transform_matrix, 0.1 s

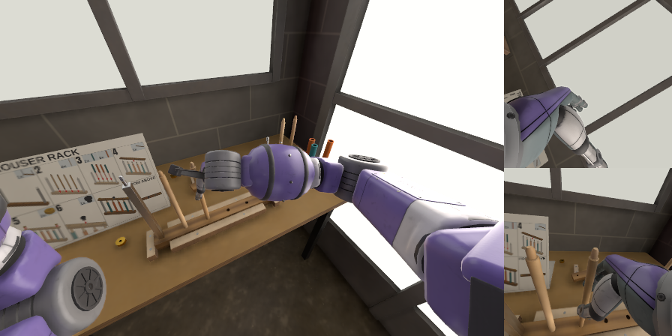R 541 -53 182, 21 38 -90, 90 -43 2, 34, tips 15 22 125, 24 71 126, 6 71 125, -10 40 65. L 563 156 589, 75 -65 9, -65 -76 0, 96, tips 15 12 123, 21 -106 124, 4 -106 125, -13 -107 122. Base. Head -27 40. Camera 164 -38 557, 68 -34 -65, -45 -89 0
right matrix: 0.373 0.905 0.205 0.541 0.819 -0.425 0.385 -0.053 0.435 0.025 -0.900 0.182; gripper: 0.034; thumb: 0.015 0.022 0.125; index: 0.024 0.071 0.126; middle: 0.006 0.071 0.125; ring: -0.010 0.040 0.065
left matrix: -0.070 -0.654 0.753 0.563 0.058 -0.757 -0.651 0.156 0.996 -0.002 0.091 0.589; gripper: 0.096; thumb: 0.015 0.012 0.123; index: 0.021 -0.106 0.124; middle: 0.004 -0.106 0.125; ring: -0.013 -0.107 0.122
base: 0.000 0.000 0.000
head: -0.467 0.702

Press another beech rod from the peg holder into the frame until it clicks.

right matrix: 0.373 0.905 0.205 0.539 0.819 -0.425 0.385 -0.057 0.435 0.025 -0.900 0.184
left matrix: -0.069 -0.654 0.753 0.563 0.058 -0.757 -0.651 0.156 0.996 -0.001 0.090 0.589
